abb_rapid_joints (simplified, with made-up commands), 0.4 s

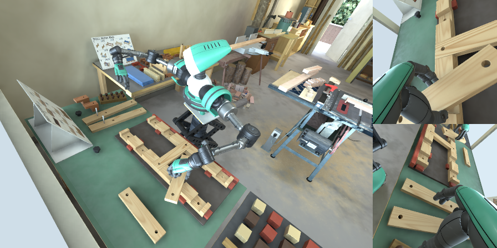R joints 109 68 -79 87 126 -91 -65, 505 -293 167, 0 1 -100, 0 100 1, 93, tips 15 -7 124, 24 101 126, 6 101 125, -10 40 66, -21 39 60. L joints 55 88 -32 88 110 -76 -51, 492 482 92, -2 11 -99, -67 74 9, 52, tips 15 -13 124, 24 -80 126, 7 -79 125, -10 -43 56, -22 -42 51. Torso joints 161. Base. Camera 830 851 849, -49 -58 -65, -84 52 16
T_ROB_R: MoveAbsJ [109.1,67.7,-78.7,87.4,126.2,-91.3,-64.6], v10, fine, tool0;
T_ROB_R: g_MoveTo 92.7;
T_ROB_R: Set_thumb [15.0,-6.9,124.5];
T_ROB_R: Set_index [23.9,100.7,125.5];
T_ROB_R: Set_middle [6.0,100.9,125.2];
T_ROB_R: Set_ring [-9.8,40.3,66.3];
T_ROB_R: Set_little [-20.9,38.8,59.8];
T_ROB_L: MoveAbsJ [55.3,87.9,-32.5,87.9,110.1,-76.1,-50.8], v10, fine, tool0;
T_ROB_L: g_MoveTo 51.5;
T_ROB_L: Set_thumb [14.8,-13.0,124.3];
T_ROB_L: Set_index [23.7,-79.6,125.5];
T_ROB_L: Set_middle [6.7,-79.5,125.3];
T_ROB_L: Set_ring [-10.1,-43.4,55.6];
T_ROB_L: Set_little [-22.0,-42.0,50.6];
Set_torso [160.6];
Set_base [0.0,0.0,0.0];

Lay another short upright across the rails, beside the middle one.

T_ROB_R: g_MoveTo 92.6;
T_ROB_R: Set_thumb [15.2,-6.5,124.5];
T_ROB_R: Set_index [23.7,100.1,125.6];
T_ROB_R: Set_middle [6.0,101.0,125.2];
T_ROB_R: Set_ring [-9.8,40.3,66.2];
T_ROB_R: Set_little [-20.7,38.7,59.8];
T_ROB_L: MoveAbsJ [53.4,98.6,-37.8,94.8,124.0,-78.4,-68.7], v150, fine, tool0;
T_ROB_L: g_MoveTo 36.2;
T_ROB_L: Set_thumb [16.8,-38.0,119.8];
T_ROB_L: Set_index [22.7,-68.0,123.9];
T_ROB_L: Set_middle [6.4,-67.5,122.3];
T_ROB_L: Set_ring [-10.4,-42.9,55.7];
T_ROB_L: Set_little [-21.4,-41.2,51.3];
Set_base [0.0,0.1,0.0];
